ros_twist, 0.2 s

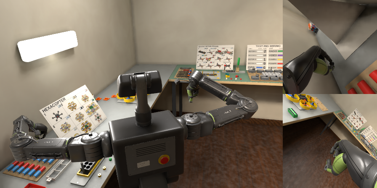R 400 -393 1009, 1 0 -100, 94 -34 1, 11, tips 17 29 106, 18 65 108, 6 44 74, -10 40 66, -21 39 59. L 543 570 860, 22 24 -95, -74 68 1, 2, tips 15 -34 124, 16 -59 125, 6 -44 68, -10 -41 60, -21 -40 54. Base. Camera -684 150 1590, 90 -19 -39, -24 -97 -8

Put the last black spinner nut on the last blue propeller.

right_twist: {linear: {x: -0.002, y: 0.001, z: 0.001}, angular: {x: 0.00, y: 0.00, z: 0.00}}
right_gripper: {position: 0.010}
right_thumb: {thumb_x: 0.000, thumb_y: 0.000, thumb_z: 0.000}
right_index: {index_x: 0.000, index_y: 0.000, index_z: 0.000}
right_middle: {middle_x: 0.000, middle_y: 0.000, middle_z: 0.000}
right_ring: {ring_x: 0.000, ring_y: 0.000, ring_z: 0.000}
right_little: {little_x: 0.000, little_y: 0.000, little_z: 0.000}
left_twist: {linear: {x: -0.160, y: 0.076, z: 0.047}, angular: {x: 0.00, y: 0.00, z: 0.00}}
left_gripper: {position: 0.000}
left_thumb: {thumb_x: 0.000, thumb_y: 0.000, thumb_z: 0.000}
left_index: {index_x: 0.000, index_y: 0.000, index_z: 0.000}
left_middle: {middle_x: 0.000, middle_y: 0.000, middle_z: 0.000}
left_ring: {ring_x: 0.000, ring_y: 0.000, ring_z: 0.000}
left_little: {little_x: 0.000, little_y: 0.000, little_z: 0.000}
cmd_vel: {linear: {x: 0.000, y: 0.000}, angular: {z: 0.00}}
